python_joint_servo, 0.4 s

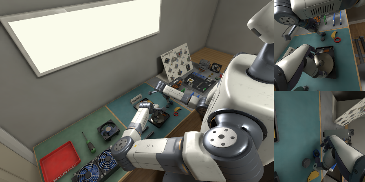R joints 9 5 -2 91 -32 -110 47, 408 -334 25, -53 -3 -85, 38 -90 -20, 27, tips 16 18 106, 16 76 107, 6 44 74, -10 40 66, -21 40 59. L joints 53 16 -92 87 69 -40 -1, 403 -114 54, -23 -7 -97, -30 95 0, 49, tips 15 -3 125, 16 -88 125, 6 -45 63, -10 -43 56, -22 -41 51. Torso joints 840. Base. Camera 160 446 837, 45 -60 -66, -82 -57 -4
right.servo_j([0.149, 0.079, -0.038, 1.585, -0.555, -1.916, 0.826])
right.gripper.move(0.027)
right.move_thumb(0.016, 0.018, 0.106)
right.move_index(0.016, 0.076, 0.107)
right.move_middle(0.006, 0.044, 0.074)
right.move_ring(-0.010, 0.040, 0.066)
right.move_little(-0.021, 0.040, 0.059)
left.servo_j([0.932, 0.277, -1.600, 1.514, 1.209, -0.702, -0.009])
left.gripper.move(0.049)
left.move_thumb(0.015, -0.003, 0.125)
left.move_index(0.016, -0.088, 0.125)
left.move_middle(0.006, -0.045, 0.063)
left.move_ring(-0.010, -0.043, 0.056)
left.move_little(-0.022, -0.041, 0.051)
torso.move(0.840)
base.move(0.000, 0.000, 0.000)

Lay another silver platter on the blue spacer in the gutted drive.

right.servo_j([0.120, 0.080, -0.031, 1.580, -0.550, -1.886, 0.840])
right.move_thumb(0.016, 0.018, 0.107)
right.move_index(0.016, 0.076, 0.108)
left.servo_j([0.907, 0.266, -1.584, 1.447, 1.323, -0.682, -0.121])
left.gripper.move(0.033)
left.move_thumb(0.016, -0.025, 0.124)
left.move_index(0.017, -0.065, 0.123)
left.move_middle(0.006, -0.044, 0.063)
left.move_little(-0.021, -0.041, 0.051)
